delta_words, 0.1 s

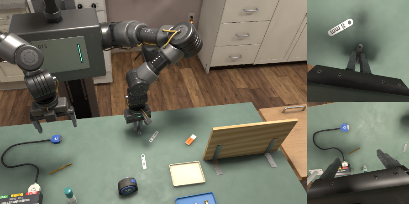R -326 713 554, 0 100 0, 97 0 26, 110. L -45 900 702, -1 100 0, -94 -1 -34, 13. Base. Camera 917, 2 72 69, 100 -3 0

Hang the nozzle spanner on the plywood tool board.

R right 0 tipaway 0 L up 40 tipaway 0 close 13 B500500500
